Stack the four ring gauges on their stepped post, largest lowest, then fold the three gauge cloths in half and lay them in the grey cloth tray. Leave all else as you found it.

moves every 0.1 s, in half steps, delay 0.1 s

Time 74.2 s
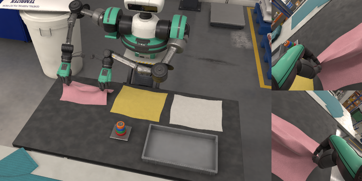C542 R395781579500600500479500402000t515539623i517554624m506545563r490543556l478542551e405706682 L453781566500600500521500598000t515462623i516446624m506455563r490457556l478458551e537741556

Rr500499501l501499501 Lm500500502r500501501l501501501
Lr500501501l501501501
R502496499i500498500m500500501 L500496500e499492496
R500478500r500500501l500500501 L501478502r500500501e495474489
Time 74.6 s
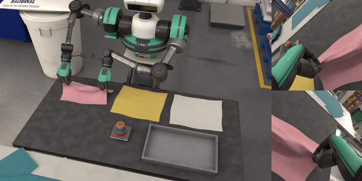C542 R395780579500600501479501402000t515539623i516554624m506545564r490542557l478541552e405706682 L453780566500600500521500598000t515462623i516446624m506455565r490458557l478459552e537741556

R500454500 L500456500m500501501e491454482
R500430500i500497499m500500501 L500430500e489430476
R500414500e513504515 L502412501e486410475
R500406500e509508510 L502404501l500500501e487396477
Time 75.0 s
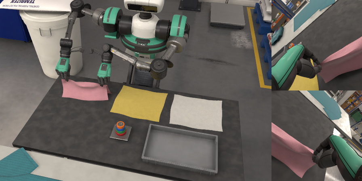C542 R395769579500600500479500402000t515539623i516554624m506545565r490542558l478541553e406705684 L453769565499600500521500598000t515462623i516446624m506456566r490458558l479459553e535732553

R498406501e504508505 L501404502e491392482
R498406499502500499500e498504499 L500404500e497388488
R498410499e493504492 L500410500e499392498
R500428500 L500426500e501410504
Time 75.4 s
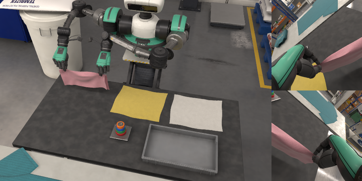C542 R395749579500600501479501402000t515539623i516554624m506545566r490542558l478541553e407707686 L453749566499600500521500598000t515462623i516446624m506456566r490458558l478459553e533710549

R500448500 L501446502e504434505
R500472500 L500472500e503466503
hold
hold
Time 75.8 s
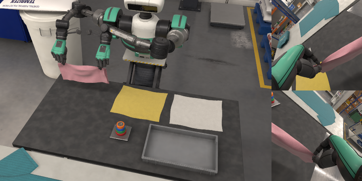C542 R395740579501600501479501402000t515539623i516554624m506545566r490542558l478541553e406708685 L453740566500600500521500598000t515462623i516446624m506456566r490458558l478459553e534695550

hold
hold
hold
R500500500501500502500 B500502500
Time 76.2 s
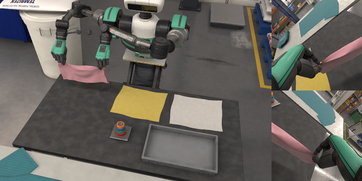C542 R395740579501600501479501402000t515539623i516554624m506545566r490542558l478541553e406707684 L453740566500600500521500598000t515462623i516446624m506456566r490458558l478459553e534695550

B499512500
B497526500
B496539501
B496544501
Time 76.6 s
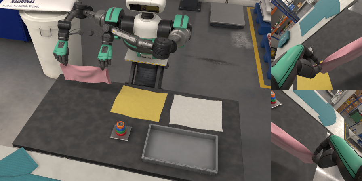C542 R398741578501600501479501402000t515539623i516554624m506545566r490542558l478541553e411707684 L456740565501600500521500598000t515462623i516446624m506456566r490458558l478459553e539695549

L512496499 B496543500
B497534500
R490504501 B498519500
hold
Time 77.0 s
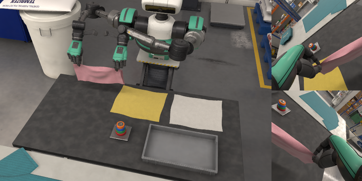C542 R420739575499600501480501402000t515539623i516554624m506545566r490542558l478541553e428707681 L478739562499600501520500598000t515462623i516446624m506456566r490458558l478459553e556695547

hold
R492502502499500498500 L492502502499500498500
hold
hold
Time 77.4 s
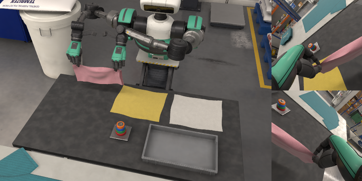C542 R417740576500600501479501402000t515539623i516554624m506545566r490542558l478541553e429707681 L475740563500600500520500598000t515462623i516446624m506456566r490458558l478459553e557695547

hold
hold
hold
hold
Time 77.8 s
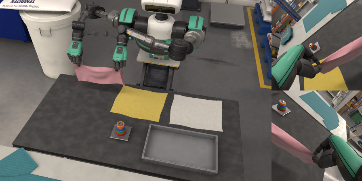C542 R418740575500600501480501402000t515539623i516554624m506545566r490542558l478541553e429707681 L476740562500600500520500598000t515462623i516446624m506456566r490458558l478459553e557695547

hold
R520498482498500501500 L520498482498500501500e522480491
R537498462494500502500 L536500460496500501500e548450486
R557500440492500502500 L555500438492500502500e574448476
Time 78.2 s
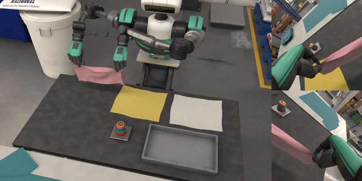C542 R420740573500600500480500402000t515539623i516554624m506545566r490542558l478541553e429707680 L478740560500600499521501598000t515462623i516446624m506456566r490458558l478459553e559694546

R568500426490500503500 L567498424490500503500e584470473
R576500417490500501500 L576498417490500503500e594492471
R578498417490500501500 L577498415492500500500e597498476
R578498417488500503500 L575498416490500501500e597500482
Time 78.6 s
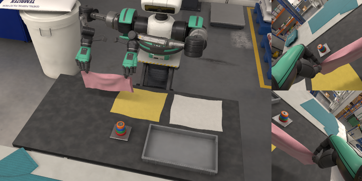C542 R434740557499600494479494402000t515539623i516554624m506545566r490542558l478541553e421706668 L492740544498600493521508598000t515462623i516446624m506456566r490458558l478459553e576687541

R576498417488500503500 L575500416490500501500e597504488
R576496417488500501500 L576496417490500501500e598508494
R578500419488500501500 L576500417490500501500
R578502419488500503500e494502381 L575500416488500503500
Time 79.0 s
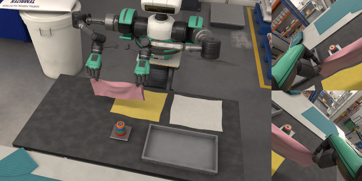C542 R450740539497599486479486403000t515539623i516554624m506545566r490542558l478541553e414706646 L508740526497599486521515597000t515462623i516446624m506456566r490458558l478459553e596688538

R575498416488502503500 L575498416488500503500
R576498417488500501500 L576500417490500503500
R576502419488500501500 L576502417490500501500
R576500417488500503500 L575498416488500501500
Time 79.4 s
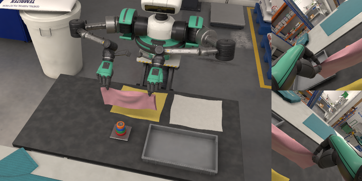C542 R466740521496598479480479404000t515539623i516554624m506545566r490542558l478541553e415707620 L524740508495598479521522595000t515462623i516446624m506456566r490458558l478459553e616691541

R576500417488500503500 L575498416488500503500
R576500417488500501500e552502399 L575500416490500503500
R576500417488500501500e557500408 L576500417490500503500
R575498416488500503500e564502413 L576498417488500503500
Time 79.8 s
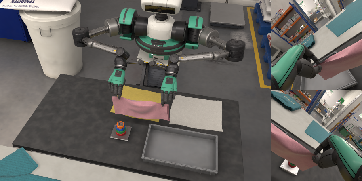C542 R480740505494596473480472406000t515539623i516554624m506545566r490542558l478541553e423708598 L538740492494596472521528594000t515462623i516446624m506456566r490458558l478459553e630696546

R574500418488500503500e568504420 L576498417488500503500
R574500418488500501500e576506424 L576500417488500503500
R573500416488500501500e578506431 L575500416488500501500
R575500416488500501500e584504438 L575498416488500501500
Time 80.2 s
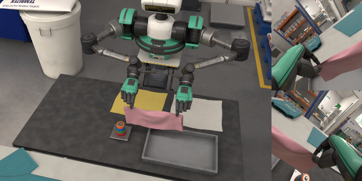C542 R496739488492594466480465408000t515539623i516554624m506545566r490542558l478541553e438709580 L553740474492593465520536591000t515462623i516446624m506456566r490458558l478459553e640699552

R575500416487500504500e590504445 L575498416488500503500
R573498416487500504500e598504449 L575496416488500503500
R573500416488500503500e602504456 L576500417488500503500
R573504416488500501500e608506464 L574504418488500503500
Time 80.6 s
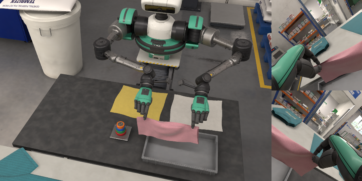C542 R514740467490590458481457412000t515539623i516554624m506545566r490542558l478541553e457709568 L571739454491590457520544588000t515462623i516446624m506456566r490458558l478459553e643701555

R570512419488500501500e613510473 L571514421490500503500
R554538441490500501500e596520485 L553538439492500502500
R533568463492500502500e567534495 L535568463494500502500
R512584484e538540501 L514584485
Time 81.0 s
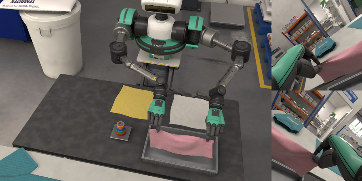C542 R527745453489587453481452415000t516539623i516554624m506545566r490542558l478541553e479712562 L585745439489587452520549585000t515462623i516446624m506456566r490458558l478459553e642703554

R502592499498500499500e518544503 L502590499
R498586513501500498500 L500582513502498499500
R500578523506500498500 L503576524506498498500
R504562534510500497500 L508562535508500498500
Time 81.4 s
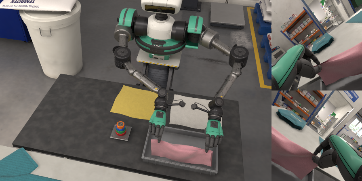C542 R529763453489587453481451415000t516539623i516554624m506545566r490542558l478541553e485720563 L586764440490588453519548585000t515462623i516446624m506456566r490458558l478459553e641711553

R507552544512500499500 L510552543510500499500
R508548548514500498500 L512548547514500498500
R508548550514500498500e483514505 L510550547513500496500
R510548549513500496500e483512505 L510550547513500496500
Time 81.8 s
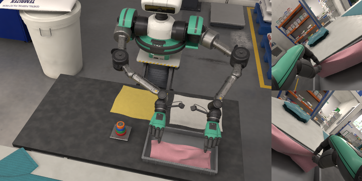C542 R530773461490591459480458412000t516539623i516554624m506545566r490542558l478541553e481725564 L588774448491591459520542588000t515462623i516446624m506456566r490458558l478459553e644714556

R508548548513500496500 L512550549514500498500
R510548547516500497500 L512550547514500498500
R509546545514500498500 L511548545513500496500m500500501r500500501
R510542543514500498500t500499500i500501500m500500502r500500502l501500502 L508544541513500496500t500501500i500499500m500500502r500500502l501501501e509498510
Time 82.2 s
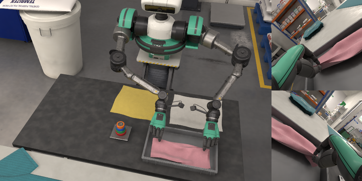C542 R533785473493595469479468407000t516539623i516554624m506545566r490542558l478541553e478729565 L591786459493595468521532592000t515462623i516446624m506456566r490458558l478459553e647715559

R506534536510500497500t500493501i499508501m500501503r500498503l500500503 L508536535512500499500t500506501i499493501m500500502l501501504e506496505
R504518522506500498500t500489501i499512501m500499507r500499503l500498505 L504520520t500510501i499489501m500500507r500502504l500500503
Ri499510501l500499503 Lt500509501i499490501r500502504l500500503
Rm500499504r500500502 Lm500500505r500501504
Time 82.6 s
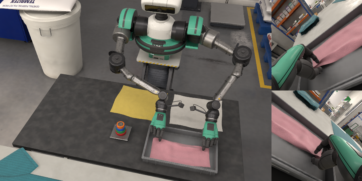C542 R534791479494596474479474406008t515531624i516563625m506544572r490541562l478540557e476732567 L592792465494597475521526594007t515469624i516437625m506456571r490459562l478460557e649715561

R499500498m500500502r500500502l501500502
Rr500500502 Lr500500502l500501501
Rr500500502
Rr500500502
Rt499499500 Ll501500501
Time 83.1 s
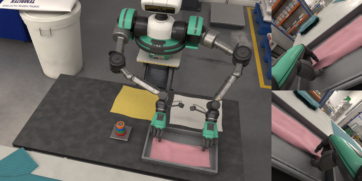C542 R534791479494597475479474406012t515528624i515566626m506544574r490541565l479539559e477732567 L592792465494597475521526594013t515473624i515434626m506456574r490460566l478461559e649715561

R500496500 L501496502
R500476500r500499501 L501476502
R498452501 L501450502
R499424502e485464490 L501422502
R503410510502500499500t500497500i499503500e485456490 L502408508t500502500i500498500
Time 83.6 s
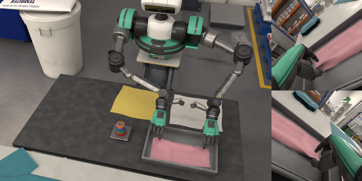C542 R534785479494597475479474406013t515527624i515566626m506544574r490540566l479539560e475730566 L592785465494597475521526594013t515473624i515434626m506456574r490460566l479461560e650714562

R516420533506500498500t500492500i499508500e486464494 L516416533504500499500t500508500i500492500
R530446560508500500500t500487500i500513500e489480497 L530442560510500497500t500513500i500487500
R541478584510498499500t500484500i500516500e496496499 L542476581512500497500t500516500i500484500
R546500593512498499500e502506501 L548500592512500497500
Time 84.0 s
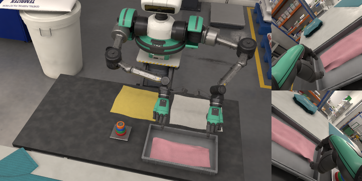C542 R538770487495597478479477405028t515517624i515577626m506544574r490540566l479539560e472723565 L596770474495597478521523595028t515483625i515423626m506456574r490460566l479461560e656708570

R546512595514498498500e509510502 L549512596514498498500
R549516596516498497500e515514500 L549516598514498498500
R549514596514498498500e518516499 L549516596514500498500
R549512596514498498500e523518500 L549516598514500498500
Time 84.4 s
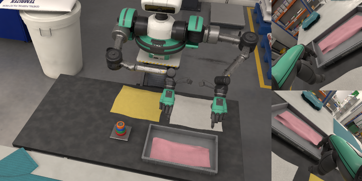C542 R548772507497599487480487403041t515508624i515585626m506544574r490540566l479539560e473725565 L607772494497599486520514597041t515491625i515415626m506456574r490460566l479461560e664709587

R547514597514500498500e525520501 L549514596513498496500
R548514594513500496500e530520504 L549514596513498496500
R546518593512498499500e532522503 L548518594514498498500
R542522586512498499500e535522504 L544522587512498499500
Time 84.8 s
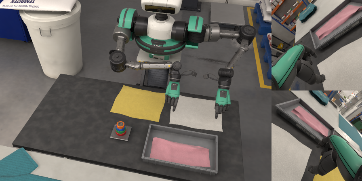C542 R558775527499600496480496402041t515508624i515585626m506544574r490540566l479539560e478729565 L617775514499600495519505598041t515491625i515415626m506456574r490460566l479461560e667710608

R532524568 L535526569
R524518545504500499500 L524522547506500498500e494494550
R513512523 L514514525e495502524
R504504507502500499500 Le498500509
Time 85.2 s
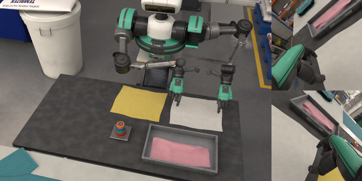C542 R565779540500600500481500402041t515508624i515585626m506544574r490540566l479539560e484733566 L623780527500600500519500598041t515491625i515415626m506456574r490460566l479461560e666708623

hold
hold
hold
hold
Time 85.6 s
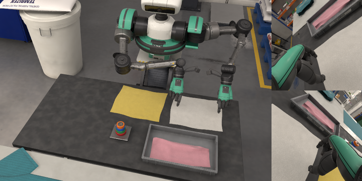C542 R565780540500600501481501402041t515508624i515585626m506544574r490540566l479539560e484734566 L623780528500600500519500598041t515491625i515415626m506456574r490460566l479461560e666708625

R502518499500498500500 L504520501
R506536498e503524512 L507540502500498500500
R508546498500498500500e506540519 L509550502
R510544497e506546521 L508548500
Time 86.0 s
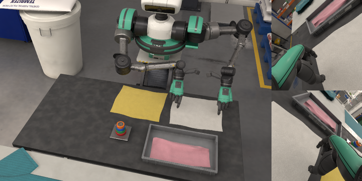C542 R566785540500600501482501402041t515508624i515585626m506544574r490540566l479539560e485736567 L624785528500600500518500598041t515491625i515415626m506456574r490460566l479461560e666708623

R506538498e506538519 L506540500
R504528499e503530516 L502528499
R502522499e500522515 L500522500
R501522502e500522513 L500522500
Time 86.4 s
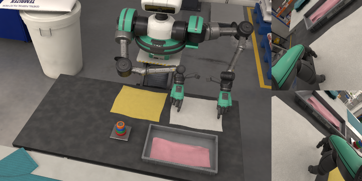C542 R567792539500600501483501402041t515508624i515585626m506544574r490540566l479539560e486743571 L626793528500600500518500598041t515491625i515415626m506456574r490460566l479461560e666709621

Re498514509 L501514502
hold
R499502498 Li500499500
hold
hold
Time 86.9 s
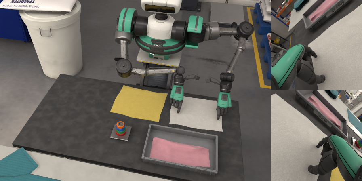C542 R567794540500600500483500402042t515508624i515585626m506544574r490540566l479539560e486746573 L625794528500600500518500598041t515492624i515415626m506456574r490460566l479461560e667710619

R499506498t501500500
R499508498e498512509 L502510499500498500500
Rt501501500e498514509
hold
L502510501
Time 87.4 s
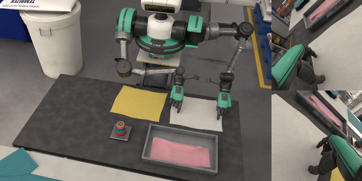C542 R567794540500600500483500401042t515508624i515585626m506544574r490540566l479539560e486748574 L625794528500600500517500599041t514492624i515415626m506456574r490460566l479461560e667710619

hold
Rt501504501i500498500 Lt501497500i500502500
R501508498t500506500i500495500 Lt501495500i500504500
Rt500505500 L501510502
Rt501504500 Li500505500
Rt501500500
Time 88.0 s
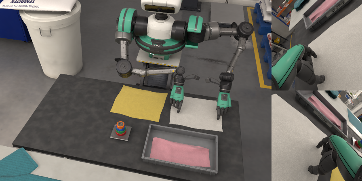C542 R567794540500600501483501402042t514508624i514585625m506544574r490540566l479539560e486748574 L625794528500600500517500598041t514492624i514415625m506456574r490460566l479461560e667710619

Ri501495500 Lt502495500
Rt501504500i501497500 Lt502496500i501503500
Rt501512500i501490500m500500498r500501498l500500498 Lt502489500i502510500m500500498r500500498l500500498
Rt502519499i502483499m500500497r500500497 Lt502481499i502518499m500500497r500500497
Rt502521498i502480498m500500497r500500497l501500497 Lt502479498i502520498m500500497r500500497l500500497
Rt502521497i502482497m500500497r500500497 L502510499t503479497i502519497m500500497r500500497
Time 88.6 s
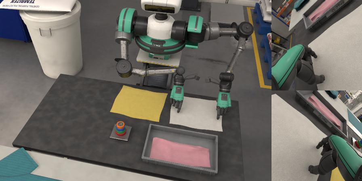C542 R567794540500600500483500402036t514511624i515580625m506544573r490540565l479539558e486748574 L625794528500600500517500598037t513490624i515419626m506456573r490460564l479461558e667710619

R501508496500500500500t502521497i501486497m500500497r500500497l501500498 Lt503478497i502515497m500500497r500500497l501499498
R501508496t502517497i501489498m500500497r500500497l500500498 Lt503478497i501510498m500500497r500500497l501499498
Rt501512498i501491498m500500497r500500497l500500498 Lt503479497i501507499m500500497r500500497l500499498
Rt501512497i500493498m500500497r500500497l500500498 Lt502479496i500505499m500500497l500500498
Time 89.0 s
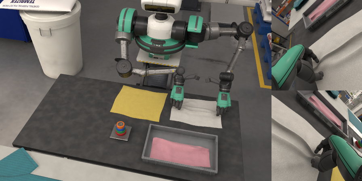C542 R567795540500600501483501401007t515530622i517559622m506544569r491540561l479539555e486748574 L625795529500600501517499599017t514481624i517440622m507456569r490460561l479460555e667710620

Rt501511497i500494498m500500497r500501497l500501498 Lt502480496i500505499m500500497r500499497l500500498
Rt501509498i501494499m500500497l500501498 Lt502483496i500505499m500500497l500499498
Rt501510498i501494499r499501498 Lt502487497i501506499m500499498l500499498
Rt501511497i501493498m500501498r499501499l500501499 L503506497500500500500t502487497m500499498r499499499
